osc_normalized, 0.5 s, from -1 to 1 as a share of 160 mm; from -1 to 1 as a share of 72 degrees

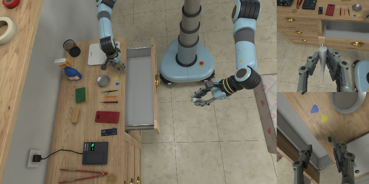R 372 -471 867, 1 1 -100, -51 -86 -1, 53. L 678 -62 1035, 11 -71 -69, -99 -9 -6, 17. Camera 950 -179 1878, -36 -16 -92, 0 99 -17

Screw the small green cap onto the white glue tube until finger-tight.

[-0.056, -0.089, -0.135, 0.000, 0.005, 0.001, -0.02, 0.005, 0.007, -0.040, 0.009, -0.049, -0.044, 0.73]
